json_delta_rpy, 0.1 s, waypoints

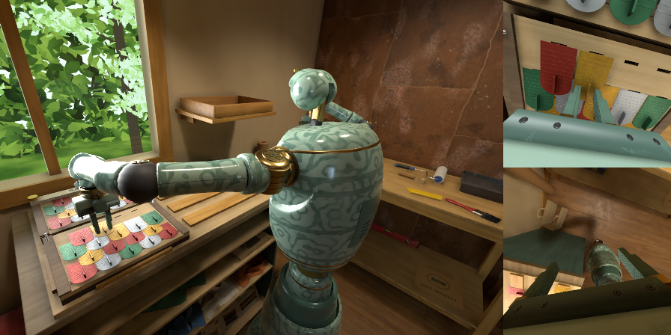R 337 -431 240, 0 1 -100, -86 -50 -1, 110. L 473 576 70, -5 1 -100, 1 -100 -1, 24. Base. Camera -266 687 567, 62 -68 -40, -72 -69 6

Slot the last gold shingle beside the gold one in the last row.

{"right": {"position": {"x": 0.1, "y": -0.5, "z": 0.4}}, "left": {"position": {"x": -0.8, "y": -2.9, "z": 14.5}, "rotation": {"roll": 0.1, "pitch": 0.1, "yaw": -0.1}}, "base": {"forward": 0.4, "left": -0.3, "turn_left": 0.0}}
